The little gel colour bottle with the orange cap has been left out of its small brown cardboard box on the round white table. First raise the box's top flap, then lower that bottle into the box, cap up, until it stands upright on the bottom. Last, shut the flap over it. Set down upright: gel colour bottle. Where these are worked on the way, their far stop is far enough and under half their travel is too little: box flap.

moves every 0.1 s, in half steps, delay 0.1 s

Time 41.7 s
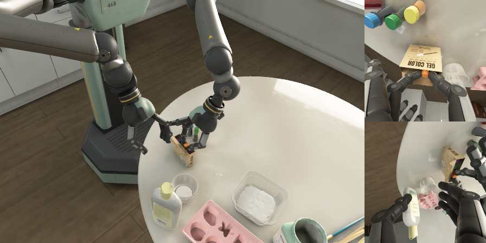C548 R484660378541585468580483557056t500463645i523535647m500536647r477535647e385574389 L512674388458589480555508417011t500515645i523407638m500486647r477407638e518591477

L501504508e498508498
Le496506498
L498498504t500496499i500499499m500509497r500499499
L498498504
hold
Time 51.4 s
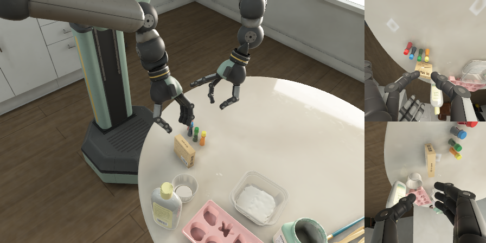C548 R498647387534586463581492558039t500471645i523527646m500527646r477527646e408560393 L536654419470591471575504435021t500521645i523397629m500481647r477397629e557577514

R487492495
hold
hold
hold
hold
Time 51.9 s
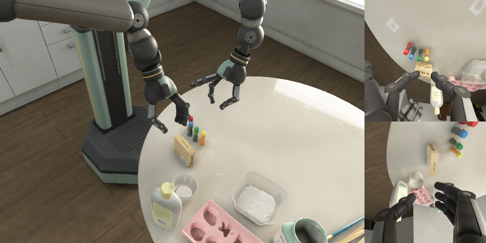C548 R497647386535586464581491558039t500471645i523527646m500528646r477527646e405560392 L536654419470591471575505435021t500521645i523397629m500481647r477397629e557577514

hold
hold
hold
hold
hold
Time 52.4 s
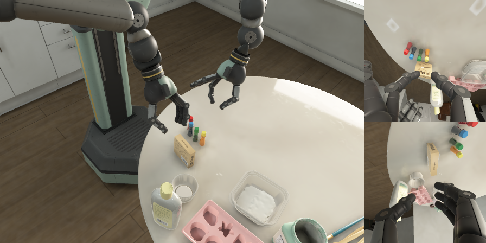C548 R497647386535586464581491558039t500471645i523527646m500528646r477527646e405560392 L536654419470591471575504435021t500521645i523397629m500481647r477397629e557577514

hold
hold
hold
hold
hold
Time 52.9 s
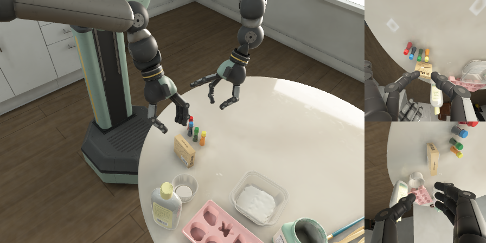C548 R497647386535586464581491558039t500471645i523527646m500528646r477527646e405560392 L536654419470591471575504435021t500521645i523397629m500481647r477397629e557577514

done
